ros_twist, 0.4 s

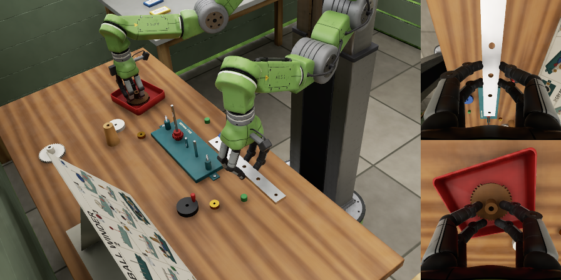R 483 -339 881, 0 0 -100, 1 100 0, 28, tips 18 -22 147, 18 23 147, -18 14 144, -18 -15 144. L 477 292 1015, 0 0 -100, 100 0 0, 23, tips 18 20 146, 18 -20 146, -18 -20 146, -18 19 146. Base. Camera 907 908 1780, -37 -65 -67, -82 57 -10

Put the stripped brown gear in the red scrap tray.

right_twist: {linear: {x: 0.001, y: 0.001, z: 0.021}, angular: {x: 0.00, y: 0.00, z: 0.00}}
right_gripper: {position: 0.030}
right_thumb: {thumb_x: 0.000, thumb_y: 0.000, thumb_z: 0.000}
right_index: {index_x: 0.000, index_y: -0.003, index_z: -0.002}
right_middle: {middle_x: 0.000, middle_y: 0.005, middle_z: 0.002}
right_ring: {ring_x: 0.000, ring_y: -0.004, ring_z: 0.001}
left_twist: {linear: {x: 0.000, y: 0.000, z: 0.000}, angular: {x: 0.00, y: 0.00, z: 0.00}}
left_gripper: {position: 0.008}
left_thumb: {thumb_x: 0.000, thumb_y: 0.000, thumb_z: 0.000}
left_index: {index_x: 0.000, index_y: 0.000, index_z: 0.000}
left_middle: {middle_x: 0.000, middle_y: 0.000, middle_z: 0.000}
left_ring: {ring_x: 0.000, ring_y: 0.000, ring_z: 0.000}
cmd_vel: {linear: {x: 0.000, y: 0.000}, angular: {z: 0.000}}
